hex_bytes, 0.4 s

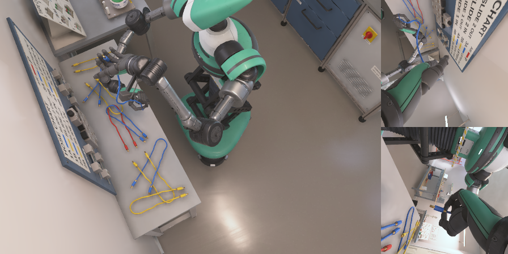R -255 1277 588, 39 36 -85, 92 -14 36, 0, tips 18 37 105, 19 52 107, 7 44 63, -10 41 57, -22 41 51. L -311 749 545, -81 -30 50, 26 -95 -16, 0, tips 64 -96 80, 23 -81 105, 5 -84 111, -13 -78 106, -32 -69 92. Base. Camera 2209, -2 93 36, 100 2 0

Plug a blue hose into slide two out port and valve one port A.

4727B66838D5932439FFF8008008008008008008008008008058167F680080080082851C5A688078C7E4FFF800800800800800800800800800800800800800800800800800800
